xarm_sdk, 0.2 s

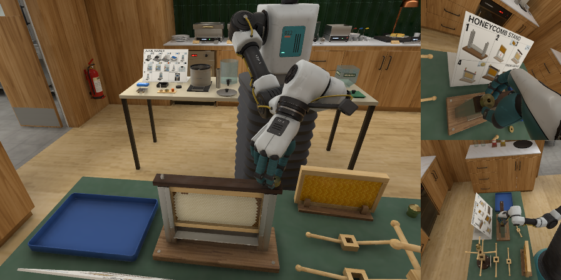R 603 -221 252, 0 1 -100, 63 -78 -1, 23, tips 15 30 123, 23 68 125, 6 66 124, -10 40 62, -21 39 56. Base. Camera 1013 -396 599, -86 7 -50, 9 100 -2
arm.set_servo_cartesian([602.8, -220.8, 252.2, -179.4, -0.2, 39.2])
arm.set_gripper_position(201)
arm.move_thumb(15.1, 29.6, 123.2)
arm.move_index(23.4, 68.1, 124.7)
arm.move_middle(5.6, 66.5, 123.7)
arm.move_ring(-9.6, 40.0, 62.4)
arm.move_little(-20.8, 39.5, 56.3)
base.move(0.0, 0.0, 0.0)

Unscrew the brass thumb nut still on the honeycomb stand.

arm.set_servo_cartesian([602.5, -221.9, 252.4, -179.8, 0.0, 68.7])
arm.set_gripper_position(68)
arm.move_thumb(16.1, 43.6, 119.2)
arm.move_index(22.4, 58.9, 122.5)
arm.move_middle(5.6, 60.4, 122.6)
arm.move_ring(-9.7, 40.1, 60.2)
arm.move_little(-20.8, 39.5, 54.3)
